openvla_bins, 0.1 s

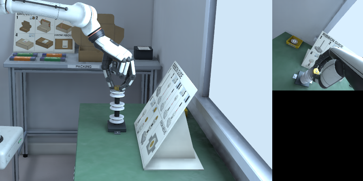R -70 -21 1724, -4 96 27, 99 7 -11, 18, tips 21 45 176, 34 85 177, 9 83 177, -14 61 79, -31 59 72. Camera 621, 4 -96 -27

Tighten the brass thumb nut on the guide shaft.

128 128 129 127 147 133 5 128 128 128 128 128 128 128 128 128 128 128 128 128 128 128
